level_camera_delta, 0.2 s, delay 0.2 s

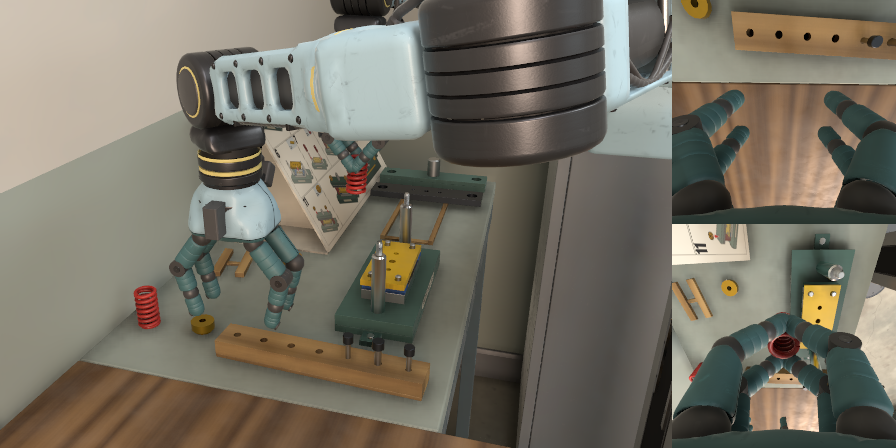R 28 272 837, -2 100 -1, 96 1 -29, 0, tips 20 -1 129, 19 5 131, -19 2 129, -19 -4 130. L -100 339 576, 0 100 1, 96 0 -29, 67, tips 19 42 131, 19 -42 132, -19 -42 131, -19 42 131. Base. Camera 1273, 0 40 92, 100 1 0

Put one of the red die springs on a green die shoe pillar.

R572511528501500499501t498510494i500482490m500485491r500517490 L500500500500500500501t500501499i500499500m500500500 B500500500
